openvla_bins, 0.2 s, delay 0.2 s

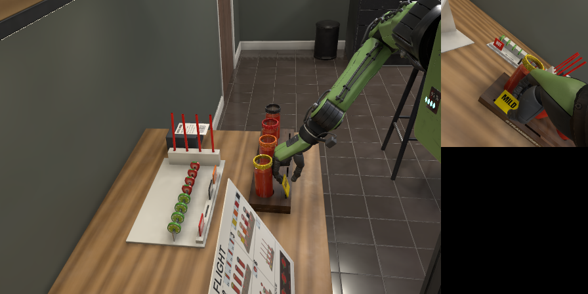R 197 92 1175, 7 85 52, -100 4 8, 20, tips 13 29 124, 21 65 125, 4 64 124, -10 40 66. Base. Camera 1644, -6 -84 -55

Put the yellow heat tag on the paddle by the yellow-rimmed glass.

126 107 112 145 141 137 55 128 128 128 128 128 128 128 130 129 128 128 128 128 128 128
